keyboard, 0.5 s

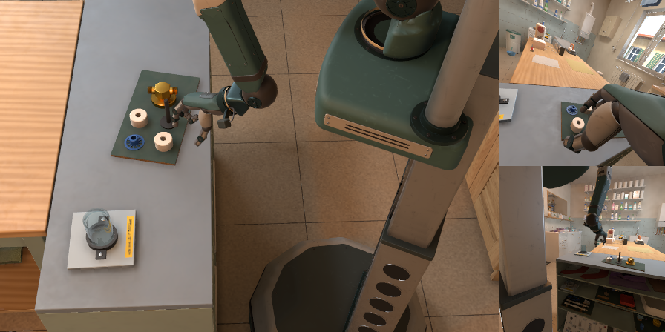R -122 1164 948, -34 92 -18, -76 -16 63, 36, tips 15 11 125, 15 82 126, 6 44 74. Base. Camera 2120, 2 81 59, 100 -2 0

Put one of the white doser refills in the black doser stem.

> a43 f25 w67 k9 e14 l1 z2
